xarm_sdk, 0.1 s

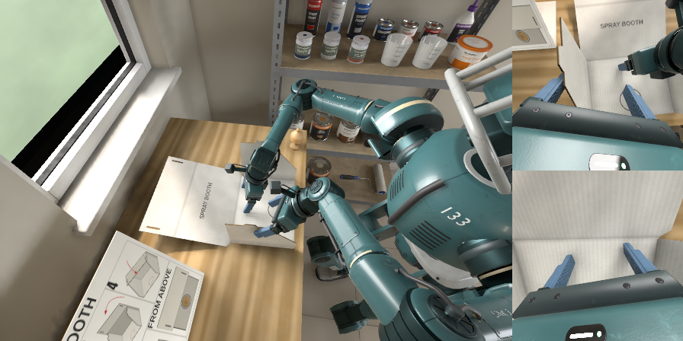R 479 -250 17, 27 -3 -96, -10 -100 0, 90. L 442 -102 141, 57 -23 -79, -55 -82 -15, 99. Base. Camera 530 203 783, -11 -59 -80, -98 19 0
right.set_servo_cartesian([479.3, -249.7, 16.7, 180.0, -16.0, -5.5])
right.set_gripper_position(692)
left.set_servo_cartesian([442.5, -101.7, 140.8, -169.1, -36.6, -40.1])
left.set_gripper_position(766)
base.move(0.0, 0.0, 0.0)

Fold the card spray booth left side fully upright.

right.set_servo_cartesian([478.7, -249.8, 2.9, 179.7, -15.3, -5.6])
left.set_servo_cartesian([423.0, -109.2, 105.2, -160.5, -38.7, -48.9])
left.set_gripper_position(850)
base.move(0.1, -0.1, 0.0)
